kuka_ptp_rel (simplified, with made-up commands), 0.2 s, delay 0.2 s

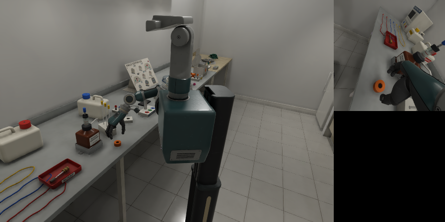R joints 105 116 -125 116 100 -45 -44, 318 -411 74, 0 0 -100, 83 56 0, 62, tips 15 8 125, 24 87 126, 6 84 126, -10 41 66, -21 39 60. Torso joints 708. Base. Camera 179 655 745, -13 -89 -43, -99 11 5

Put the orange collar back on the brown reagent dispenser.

PTP_REL {A1 0.28, A2 -1.73, A3 -4.38, A4 -2.00, A5 0.93, A6 4.02, A7 -2.12}
GRIP(54.8)
SET_index({index_x 0.0, index_y -2.3, index_z 0.0})
